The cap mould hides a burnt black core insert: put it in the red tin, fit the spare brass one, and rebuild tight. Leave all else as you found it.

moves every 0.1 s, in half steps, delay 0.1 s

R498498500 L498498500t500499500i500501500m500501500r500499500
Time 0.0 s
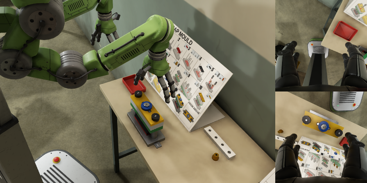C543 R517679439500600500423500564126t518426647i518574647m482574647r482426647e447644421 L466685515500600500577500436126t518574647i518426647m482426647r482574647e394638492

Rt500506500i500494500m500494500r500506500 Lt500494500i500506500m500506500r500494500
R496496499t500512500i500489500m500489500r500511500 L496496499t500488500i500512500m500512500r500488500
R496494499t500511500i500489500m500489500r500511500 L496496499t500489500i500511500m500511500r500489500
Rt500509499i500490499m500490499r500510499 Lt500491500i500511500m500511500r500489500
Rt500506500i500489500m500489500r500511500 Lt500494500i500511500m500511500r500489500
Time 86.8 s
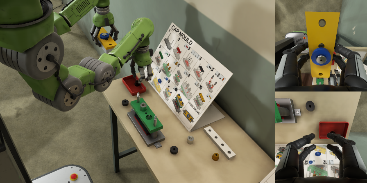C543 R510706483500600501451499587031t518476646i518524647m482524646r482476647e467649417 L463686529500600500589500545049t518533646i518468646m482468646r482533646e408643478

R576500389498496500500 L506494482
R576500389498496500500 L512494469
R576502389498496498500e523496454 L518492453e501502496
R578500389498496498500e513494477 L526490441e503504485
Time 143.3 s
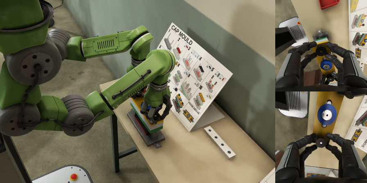C543 R519696420500600500561500579024t518481646i518520646m482520646r482480646e454655384 L503696451500600500593500537023t518520647i518480647m482480646r482519647e427648458

R496500499500386500500 L498498500500386500500
R498498500500386500500 L498500500500386500500
R498498500500386500500 L498498500500386500500
R498498500500386500500 L498498500500386500500
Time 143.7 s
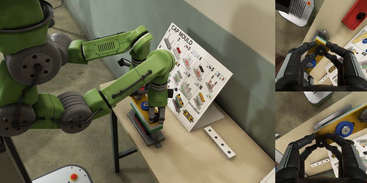C543 R519696420500600500479500598023t518481646i518520646m482520646r482480647e453651383 L503696451500600500531500595023t518520647i518480647m482481646r482519647e428652458

R498500500500386500500 L498498500500386500500
R498498498500386498500e498494500 L496500501498386500500e504512499
R496498499500386498500e500504500 L498500500500386500500e502502502
R496498501500386500500 L496500501500386500500
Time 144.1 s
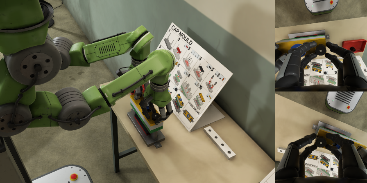C543 R519696420500600500412500547023t518481646i518520646m482520646r482480647e452649383 L503696451500600500447500585023t518520647i518480647m482481646r482519647e429654458

R498498500500386500500e502498502 L498498500500386500500e502506500
R498498500500386500500 L498498500500386500500
R498498500500384500500e500500500 L498498500500386500500e504504499
R498500500500384500500t500505500i500495500m500496500r500506499e500506502 L498498498500386498500t500495500i500505500m500505500r500495500e500498500
